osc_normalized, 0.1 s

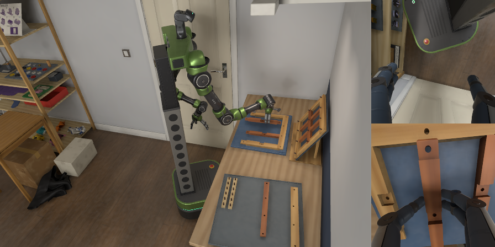R 595 -71 850, -2 0 -100, -50 -86 1, 25, tips 0 -21 144, 12 21 146, -12 20 146. L 90 216 684, 7 -3 -100, -92 39 -7, 126, tips 0 75 145, 12 -74 147, -12 -74 147. Base. Camera -122 -1704 2205, 4 80 -60, 98 -15 -13

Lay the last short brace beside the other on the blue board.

[-0.004, 0.000, -0.051, -0.003, 0.006, 0.002, 0.84, 0.000, 0.000, 0.000, 0.000, 0.000, 0.000, 0.000, 0.000, 0.000, 0.000, 0.000, 0.000, 0.000, 0.000, 0.000, -1.00, 0.000, 0.000, 0.000, 0.000, 0.000, 0.000, 0.000, 0.000, 0.000, 0.000, 0.000, 0.000]
